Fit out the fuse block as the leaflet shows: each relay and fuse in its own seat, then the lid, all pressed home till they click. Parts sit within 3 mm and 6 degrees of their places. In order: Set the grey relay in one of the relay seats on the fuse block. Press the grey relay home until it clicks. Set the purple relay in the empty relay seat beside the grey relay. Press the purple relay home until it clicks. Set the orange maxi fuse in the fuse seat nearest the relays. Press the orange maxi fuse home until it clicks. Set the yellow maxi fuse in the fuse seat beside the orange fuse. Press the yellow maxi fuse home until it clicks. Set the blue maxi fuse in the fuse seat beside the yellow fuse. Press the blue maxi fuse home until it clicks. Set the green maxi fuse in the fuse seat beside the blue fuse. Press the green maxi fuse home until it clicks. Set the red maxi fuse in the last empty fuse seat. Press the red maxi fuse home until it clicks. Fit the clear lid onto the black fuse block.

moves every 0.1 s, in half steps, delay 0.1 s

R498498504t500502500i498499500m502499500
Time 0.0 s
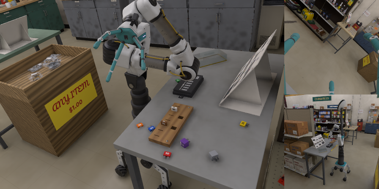C534 R462585428474533409404488524175t500404700i583548700m417548700e533633495

Rt500506500i493496501m507496501
Rt500520504i477487506m523487506
Rt500522504i476486506m524486506
Rt500522504i475486505m525486505
Rt500515501i475486502m525486502
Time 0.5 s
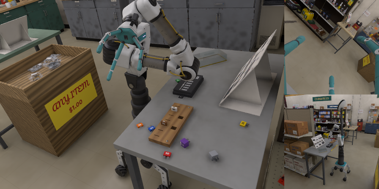C534 R462585428474533409404488524138t500422703i564537705m436537705e533633495

Rt500512500i475486501m525486501
Rt500510498i476486499m524486499
Rt500510498i477486497m523486497
Rt500510498i482490496m518490496
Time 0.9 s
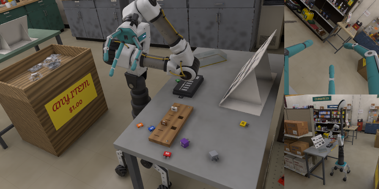C534 R462585428474533409404488524079t500440704i534520707m466520707e533633495

Rt500511497i487492495m513492495
Rt500509498i491495496m509495496
Rt500505498i495497497m505497497
hold
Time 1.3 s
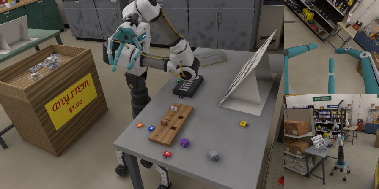C534 R462585428474533409404488524039t500454700i514508701m486508701e533633495

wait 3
R501496506
R499494506
hold
R499494506
hold
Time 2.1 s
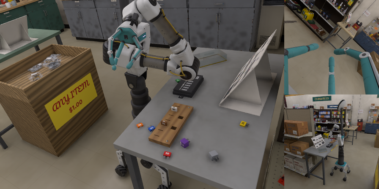C534 R462585429474533409404488524034t500455699i511507700m489507700e533633495

hold
hold
R498488504e501494512
R496478504e502480524
R497464506e503466534
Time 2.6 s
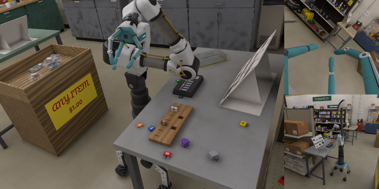C534 R462585429474533409404488524034t500455699i511507700m489507700e533632495

R497452506e502456538
R498440504e500446536
R498430504e499434534
R498428504e497434530
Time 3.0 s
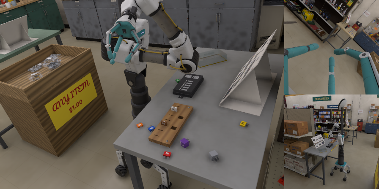C534 R461578429474533409404489524034t500455699i511507700m489507700e534625501

R500430504e497436526
R500434504e494442523
R500434502e496442520
R500434504e496442519
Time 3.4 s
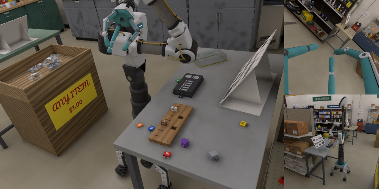C534 R461568429474533409404488524034t500455699i511507700m489507700e533614505

R500434502e496440517
R500436504e496440517
R500436502e498440516
R500438504e497444514
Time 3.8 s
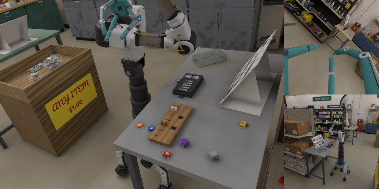C534 R461558429474533409404488524034t500455699i511507700m489507700e533605508

R500438504e497444512
R500434504e497440510
R500434504e499440508
R500436504e499442506
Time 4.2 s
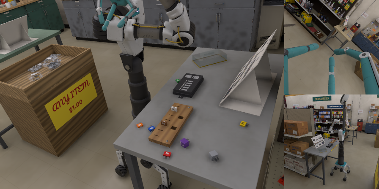C534 R461549429474533409404488524034t500455699i511507700m489507700e532595510

R500438504e498444504
R500438502e498444502
R500436502e498442500
R500436504e498442498
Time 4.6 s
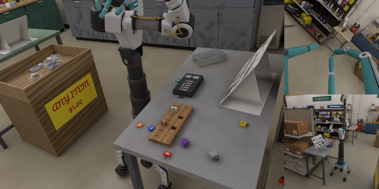C534 R462539429474533409404488524034t500455699i511507700m489507700e532586511

R498438504e498444498
R498442504e498448500
R498450504e496456502
R500462504e498470504
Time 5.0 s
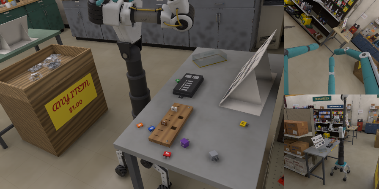C534 R462531429474533409404488524034t500455699i511507700m489507700e532577512

R500474504
hold
hold
R498494504
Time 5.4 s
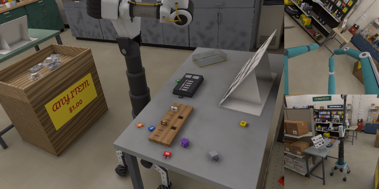C534 R462526429474533409404488524034t500455699i511507700m489507700e532573512

hold
hold
R512494503488500501500e487544491
R528492499476500504500e470594481
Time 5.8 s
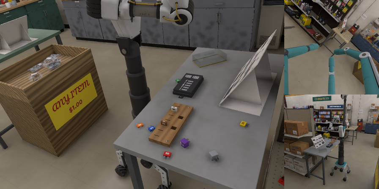C534 R462525429474533409404488524034t500455699i511507700m489507700e532572512

R553504491463498510500e437662470
R575520482455494517500e398714464
R590542477454490525500e351746461
R596562476455484535500e317748482
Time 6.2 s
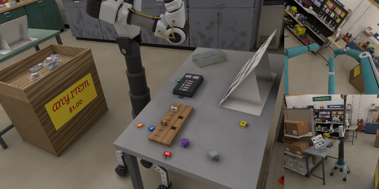C534 R470525426473514405404488526035t500455699i511507700m489507700e525591509

R598582478460478544500e292730511
R598598478465472554500e272704535
R599614480470468563500e253672545
R597626480473464571500e237638540
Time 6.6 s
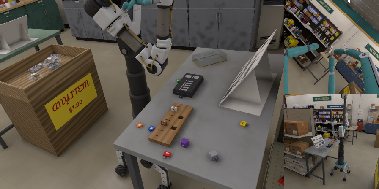C534 R483534422480491402406473521035t500455699i511507700m489507700e496628508

R595638480478462579500e234602529
R592644479482460584500e240566510
R590648479487460588500e258532490
R586650477491458591500e278502468
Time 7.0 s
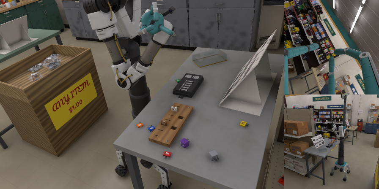C534 R502555418509475404424436509035t500455699i511507700m489507700e457647513

R582648480495456593500e295478444
R579644482497456593500e313454418
R579638482495458595500e337436394
R576632480491462595500e363418373
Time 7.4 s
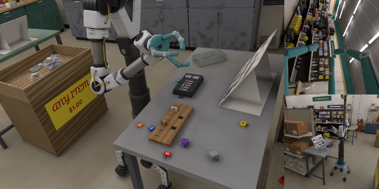C534 R517579414541484410462408499035t500455699i511507700m489507700e424646507

R572626479488464598500
R564620480484468598500
R551616483483470596500
R537616486485472594500e451382368
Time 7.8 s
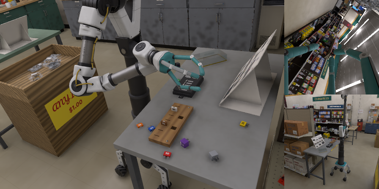C534 R529600411560504420512401504035t500455699i511507700m489507700e406634488

R525616487493478587500
R519616490502482580500
R523622490507488574500
R533630491511490573500
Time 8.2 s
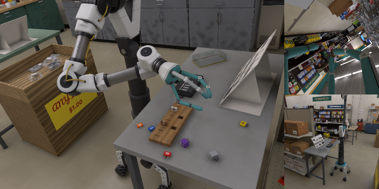C534 R534620409561529427554416511035t500455699i511507700m489507700e402619470

R543644492510492575500
R551650491506490582500
R554658493503486588500
R554654495497484591500
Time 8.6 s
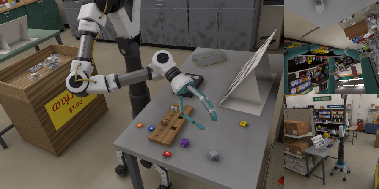C534 R539645407547554431582444512035t500455699i511507700m489507700e414616462

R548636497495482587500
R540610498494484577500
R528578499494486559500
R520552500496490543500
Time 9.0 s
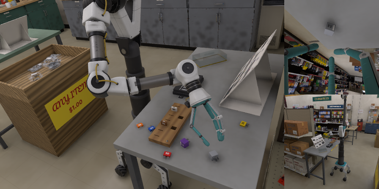C534 R545667406525569432597485520035t500455699i511507700m489507700e435620461

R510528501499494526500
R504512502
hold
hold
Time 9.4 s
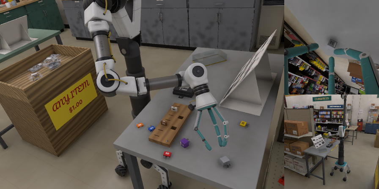C534 R547672406517571432597500524035t500455699i511507700m489507700e444620461

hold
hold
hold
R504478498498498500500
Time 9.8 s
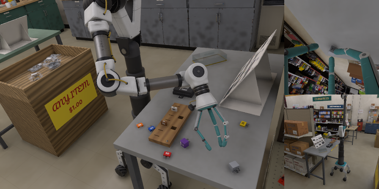C534 R547673406516572432597500524035t500455699i511507700m489507700e444620461

R511462489498496500500e504482483
R530458463498492498500e516474476
R548468439498488498500
R557494426498486498500
